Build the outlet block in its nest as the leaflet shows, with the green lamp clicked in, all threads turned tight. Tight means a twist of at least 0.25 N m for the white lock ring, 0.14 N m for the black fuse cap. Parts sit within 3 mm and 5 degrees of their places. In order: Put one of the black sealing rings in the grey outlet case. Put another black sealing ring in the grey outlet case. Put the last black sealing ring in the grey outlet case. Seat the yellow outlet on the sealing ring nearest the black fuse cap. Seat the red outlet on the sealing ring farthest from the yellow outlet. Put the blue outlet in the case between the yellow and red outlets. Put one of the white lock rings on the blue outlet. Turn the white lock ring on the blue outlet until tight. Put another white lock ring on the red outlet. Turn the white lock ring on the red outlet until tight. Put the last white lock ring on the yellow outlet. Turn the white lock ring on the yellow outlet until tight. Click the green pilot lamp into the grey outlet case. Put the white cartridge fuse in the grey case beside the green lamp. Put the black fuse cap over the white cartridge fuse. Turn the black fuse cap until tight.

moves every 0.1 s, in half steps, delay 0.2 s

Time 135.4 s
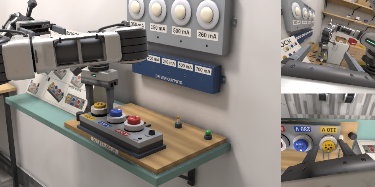C518 R463612544500600500408500539068e487548477 L418558586568507427427499432110e336601594

R500500500500448500500
R500500500500480500500
hold
hold
R500500500500500500477
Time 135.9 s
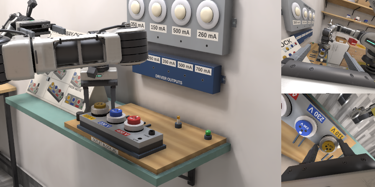C518 R463613544500600500401500489068e487549476 L418558586568507427427499432110e336601594

hold
hold
hold
R502500501500514500500
R502502501500542500500
